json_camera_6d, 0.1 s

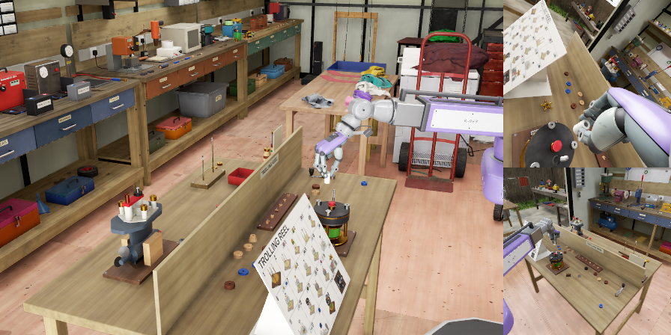R 246 19 1761, 0 93 36, -95 12 -30, 9, tips 15 35 121, 24 59 122, 6 59 122, -8 29 65, -17 31 57. Base. Camera 907, 0 -93 -36
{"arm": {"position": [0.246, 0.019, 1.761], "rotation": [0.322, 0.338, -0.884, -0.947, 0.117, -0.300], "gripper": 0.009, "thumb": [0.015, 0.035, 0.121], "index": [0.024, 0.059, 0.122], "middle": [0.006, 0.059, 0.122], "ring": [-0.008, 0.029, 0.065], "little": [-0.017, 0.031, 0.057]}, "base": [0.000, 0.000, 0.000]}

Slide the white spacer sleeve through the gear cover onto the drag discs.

{"arm": {"position": [0.252, 0.021, 1.770], "rotation": [0.151, 0.354, -0.923, -0.989, 0.057, -0.140], "gripper": 0.000, "thumb": [0.017, 0.049, 0.116], "index": [0.022, 0.050, 0.119], "middle": [0.006, 0.051, 0.119], "ring": [-0.008, 0.029, 0.063], "little": [-0.016, 0.031, 0.058]}, "base": [0.000, 0.000, 0.000]}
